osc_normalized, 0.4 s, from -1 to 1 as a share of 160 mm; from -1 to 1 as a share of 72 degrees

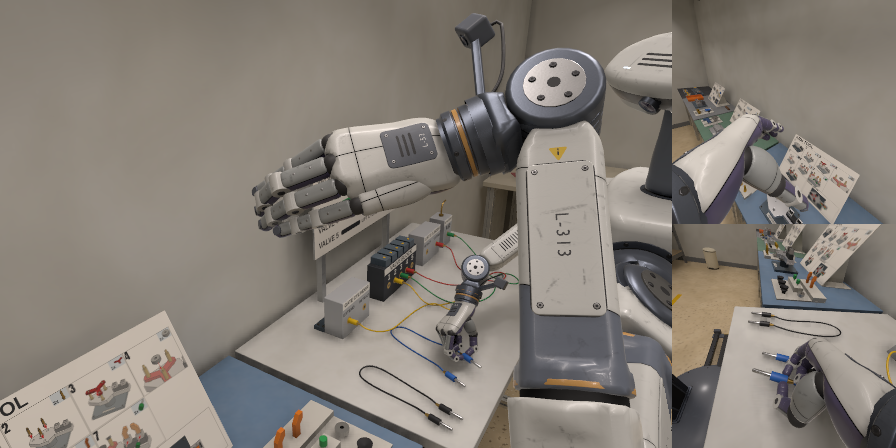R 371 -173 23, -38 20 -90, 46 89 1, 1, tips 18 34 106, 18 58 107, 7 43 66, -9 40 59, -21 39 53. L 344 434 615, 73 -16 -67, -41 -88 -24, 96, tips 15 12 123, 21 -106 124, 4 -106 125, -13 -107 122, -28 -104 102. Base. Camera 71 803 773, 52 -77 -37, -83 -56 -1

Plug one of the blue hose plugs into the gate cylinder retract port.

[0.133, -0.042, 0.169, 0.022, -0.009, -0.320, 1.00, -0.005, -0.007, 0.007, -0.006, 0.006, 0.007, 0.000, 0.007, -0.006, -0.005, 0.007, -0.006, -0.002, 0.006, -0.008, 0.000, 0.000, 0.000, 0.000, 0.000, 0.000, -1.00, 0.000, 0.000, 0.000, 0.000, 0.000, 0.000, 0.000, 0.000, 0.000, 0.000, 0.000, 0.000, 0.000, 0.000, 0.000, 0.000, 0.000, 0.000]
